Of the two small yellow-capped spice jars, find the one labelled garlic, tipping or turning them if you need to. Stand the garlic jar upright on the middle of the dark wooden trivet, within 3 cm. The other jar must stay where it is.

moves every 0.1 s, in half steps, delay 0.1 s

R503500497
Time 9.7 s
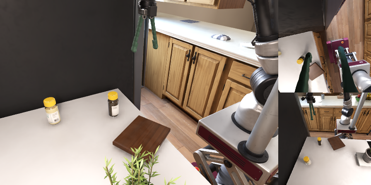C531 R509561439500600500585500552096e587477396

R495500491502498501500
R482504481503496503497
R463512464506490507500
R443518449510484511500
R430522439512482514500
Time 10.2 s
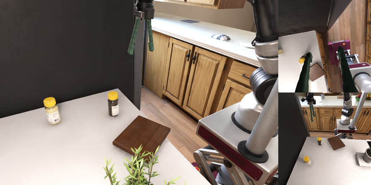C531 R501563433495600504581501558093e585477394

R425522433511480516495
R423524432513478516500
R423524432513478516500
R423524432513480516500
R422524434513480516495
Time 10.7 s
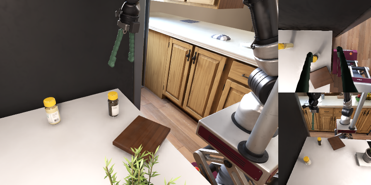C531 R480570415480597513568505573088e578480388

R424522434513480516500
R425522433512478518500
R423524432512478518500
R423524432511480516495
R423524432511480516500
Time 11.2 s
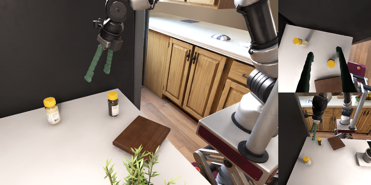C531 R460576399464592517553505585079e570484382

R425524433513478516500
R425522433513478516500
R427520436513480516497
R442518449509484515500
R461512464506488511500
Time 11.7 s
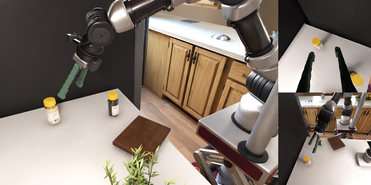C531 R439583380448584518534501594075e557495370

R480504481
R495502491501498503500
hold
hold
hold
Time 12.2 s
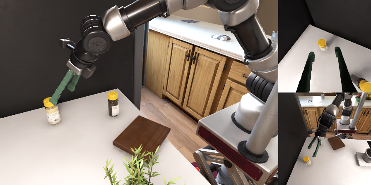C531 R436584378445582518531500595075e555497369

hold
hold
R504498495
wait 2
R502502496
R496508498
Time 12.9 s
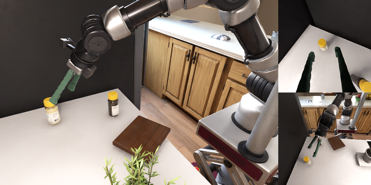C531 R436584378445582518531500595075e555496369

R489518500
R478534501
R468548504
R465554505
R463556504
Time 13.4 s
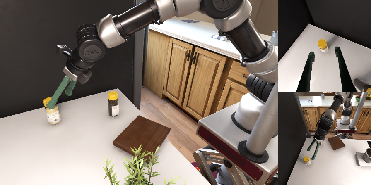C531 R430592379446582518532500595075e547505369

R463552504
R466550503
R475540502
R487526501
R496510500
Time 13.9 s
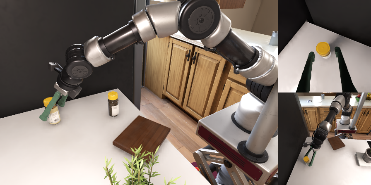C531 R421605380446582518532500595075e539516369

hold
hold
R502498496500500500460
R502498496500500500460
R503500497500500500460
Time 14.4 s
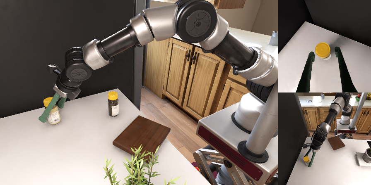C531 R420606380445582518532501595067e539516370

R503500497502500501476
hold
hold
hold
hold
hold
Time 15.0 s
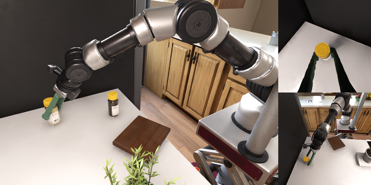C531 R421606380445582518532500595042e539516369

Re484518541
Re483518554
Re485520555
Re485522555
R503498497e485522555
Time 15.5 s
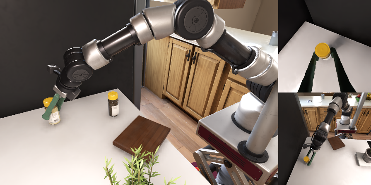C531 R421606380445582518532500595042e538516375

R506488496e489514545
R511474496
R522450490
R536428487500498500500
R558430482
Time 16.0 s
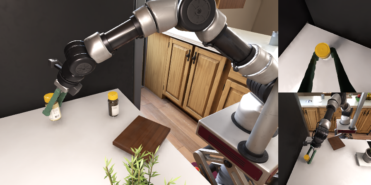C531 R425596379445581518531500595042e543509379

R581454478501498498500
R594480473501498498500
R601496472501498498500
R603504473501498498500
R602504470501496498500
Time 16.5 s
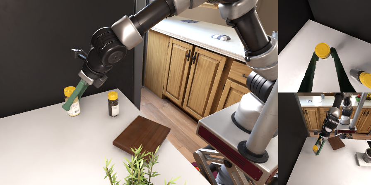C531 R447590374444581516529501596042e558493376

R602504470
R602506470501498498500
R605508469501498498500
R604506471501498498500e546474509
R601506472501498498500e544476519
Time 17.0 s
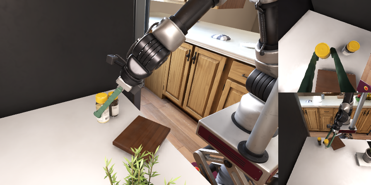C531 R477591366444581514526501597042e580479369

R603506473501498498500e544478525
R600508471501498498500e540482528
R596508474501498498500e535484530
R577508479e525490528
R552504485501498498500e512494523
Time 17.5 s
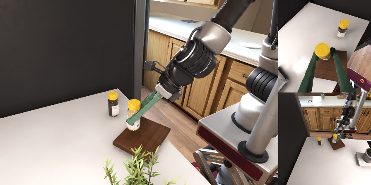C531 R502592360443581513524501597042e594474373

R528504490
hold
hold
hold
hold
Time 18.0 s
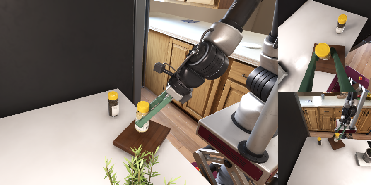C531 R505593360444582513523500597042e595473374

hold
hold
R500500496
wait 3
R503508497
R505518498
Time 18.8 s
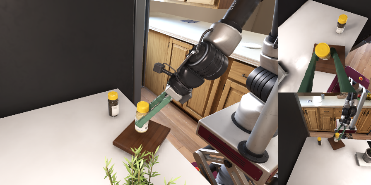C531 R505593359444582513523500597042e595473374

R508526497
R508528497
R505524498
R503518499
R501508498
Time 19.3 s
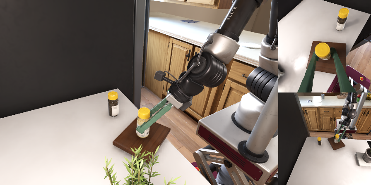C531 R506600359444582513523500597042e590475373

hold
hold
R502506496500500500533
hold
hold
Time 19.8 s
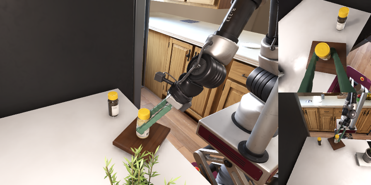C531 R507600360444582513523501597044e590475373

hold
hold
hold
hold
R501498498e486504527
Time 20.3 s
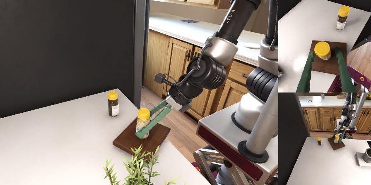C531 R506601359444582513523500597075e589475373

Re482506538
Re481506540
Re482506538
Re480508541
Re479510543
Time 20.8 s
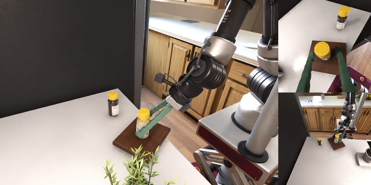C531 R506601360444582513523500597075e586476378

Re478510545
R502500496e478512547
R502500496501500498500e478514551
Re477516553
Re475518557
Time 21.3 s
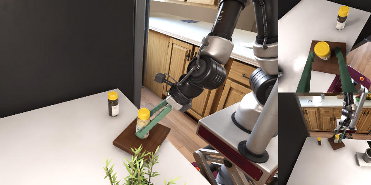C531 R507601359444582513523500597075e580479389

Re474522561
R501502498e472526564
Re471530566
R504496495e484522556
R509486493e507504534
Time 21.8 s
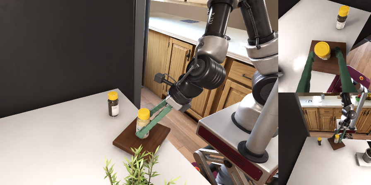C531 R507601360444582513523500597075e574483399

R521468492e540480513
R533448490e572464500
R540438487e593458492
R543436486e603460483
R540438487e600468486
